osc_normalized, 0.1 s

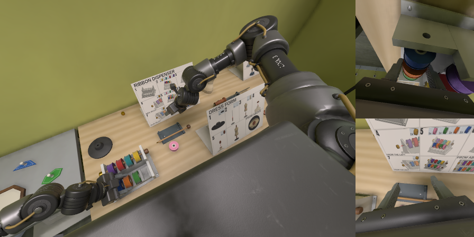R 529 -197 176, 47 17 -86, 34 -94 0, 78. L 300 153 65, 11 -54 -84, 99 6 8, 57. Base. Camera 114 -31 738, 51 -25 -83, -44 -90 0

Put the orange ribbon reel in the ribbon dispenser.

[0.000, 0.000, 0.000, 0.000, 0.000, 0.000, -0.41, -0.001, 0.000, -0.002, 0.000, 0.000, 0.000, -0.30, 0.000, 0.000, 0.000]
